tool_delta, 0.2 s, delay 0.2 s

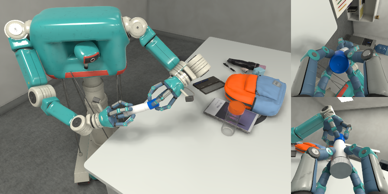R -54 501 552, 94 -33 5, 23 54 -81, 25, tips 0 -18 123, 20 0 123, 0 20 122, -18 0 122. L 32 468 558, -77 54 -35, -1 -56 -83, 27, tips 0 20 121, 21 0 122, 0 -20 122, -19 0 122. Camera 678, 0 62 79, 100 0 0

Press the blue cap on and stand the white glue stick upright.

R500500500500500500485t500524485i468500479m500467478r531500479 L499498508490483494485t500473482i460498468m501540467r539498467
